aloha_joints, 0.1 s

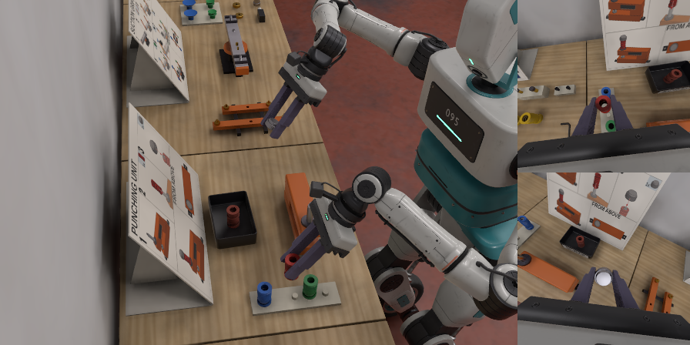R joints 105 59 -83 123 -102 88 -124, 496 -232 182, 55 1 -84, 12 -99 7, 39. L joints 81 37 -66 101 -121 87 48, 604 148 133, 56 -10 -82, -17 -99 0, 31. Torso joints 315. Base. Camera 958 847 1146, -27 -67 -69, -93 36 1
[1.412, 0.644, -1.150, 1.760, -2.107, 1.515, 0.836, 0.24, 1.837, 1.023, -1.447, 2.147, -1.782, 1.529, -2.158, 0.30, 0.315, 0.000, 0.000, 0.000]

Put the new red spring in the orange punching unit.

[1.464, 0.602, -1.127, 1.794, -2.057, 1.579, 0.847, 0.16, 1.838, 1.023, -1.447, 2.147, -1.781, 1.529, -2.158, 0.22, 0.315, 0.000, 0.000, 0.000]
